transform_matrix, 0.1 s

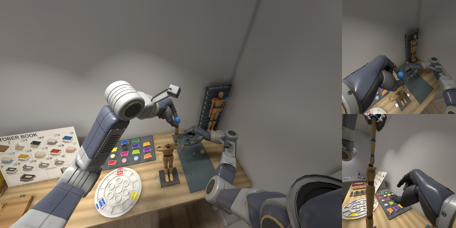R 501 -174 1055, -4 87 -49, 62 41 67, 14, tips 15 26 125, 16 68 125, 7 43 74, -10 40 66, -22 39 60. L 439 -109 1277, -15 -45 -88, -95 31 1, 3, tips 16 -33 124, 16 -57 126, 7 -45 62, -10 -43 56, -22 -41 51. Base. Camera 115 -19 1633, 71 -16 -69, -21 -98 0
right matrix: -0.787 0.616 -0.040 0.501 0.277 0.410 0.869 -0.174 0.551 0.673 -0.493 1.055; gripper: 0.014; thumb: 0.015 0.026 0.125; index: 0.016 0.068 0.125; middle: 0.007 0.043 0.074; ring: -0.010 0.040 0.066; little: -0.022 0.039 0.060
left matrix: -0.266 -0.952 -0.151 0.439 -0.841 0.306 -0.447 -0.109 0.472 0.008 -0.882 1.277; gripper: 0.003; thumb: 0.016 -0.033 0.124; index: 0.016 -0.057 0.126; middle: 0.007 -0.045 0.062; ring: -0.010 -0.043 0.056; little: -0.022 -0.041 0.051
base: 0.000 0.000 0.000

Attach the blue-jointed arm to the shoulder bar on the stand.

right matrix: -0.842 0.538 -0.034 0.502 0.300 0.521 0.799 -0.185 0.448 0.663 -0.600 1.039; thumb: 0.015 0.026 0.124; index: 0.015 0.068 0.125; little: -0.021 0.039 0.060
left matrix: -0.266 -0.952 -0.151 0.438 -0.841 0.306 -0.447 -0.109 0.472 0.008 -0.882 1.277; gripper: 0.000; thumb: 0.017 -0.044 0.121; index: 0.018 -0.045 0.122; little: -0.021 -0.041 0.051
